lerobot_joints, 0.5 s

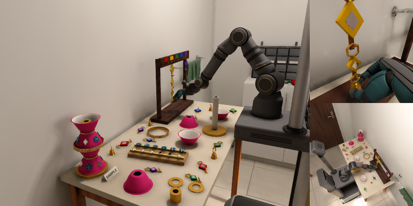R joints 19 31 13 119 15 -25 43, 582 -47 99, 57 42 -71, 57 -82 -2, 9, tips 13 24 104, 13 53 105, 5 38 53. Torso joints 525. Base. Camera 18 1214 537, 46 -83 -31, -88 -47 -3
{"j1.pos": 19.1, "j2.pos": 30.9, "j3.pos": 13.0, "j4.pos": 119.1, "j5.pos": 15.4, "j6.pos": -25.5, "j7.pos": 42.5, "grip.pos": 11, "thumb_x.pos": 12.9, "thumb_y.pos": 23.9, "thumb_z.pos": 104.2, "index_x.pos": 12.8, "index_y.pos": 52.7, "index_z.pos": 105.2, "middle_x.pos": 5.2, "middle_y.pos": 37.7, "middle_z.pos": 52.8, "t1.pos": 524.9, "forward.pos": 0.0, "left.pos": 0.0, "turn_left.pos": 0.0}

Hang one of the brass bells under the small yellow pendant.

{"j1.pos": 13.4, "j2.pos": 23.4, "j3.pos": 7.1, "j4.pos": 125.4, "j5.pos": 21.0, "j6.pos": -25.6, "j7.pos": 31.9, "grip.pos": 23, "thumb_x.pos": 12.9, "thumb_y.pos": 19.0, "thumb_z.pos": 104.3, "index_x.pos": 12.8, "index_y.pos": 59.3, "index_z.pos": 105.3, "middle_x.pos": 5.2, "middle_y.pos": 37.2, "middle_z.pos": 53.4, "t1.pos": 524.9, "forward.pos": 0.0, "left.pos": 0.1, "turn_left.pos": 0.0}
